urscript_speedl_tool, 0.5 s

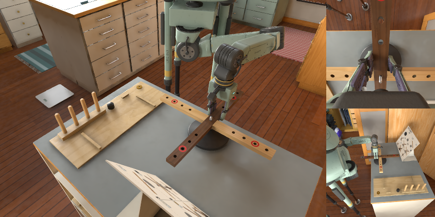R 198 601 630, 0 100 0, 75 0 -66, 35. Base. Camera 685, -2 67 74, 100 2 0

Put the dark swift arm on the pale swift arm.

speedl(in_tool([0.000, 0.000, 0.003, 0.00, 0.01, 0.00]), a=5)
rq_move(154)
set_base([0.000, 0.000, 0.000])
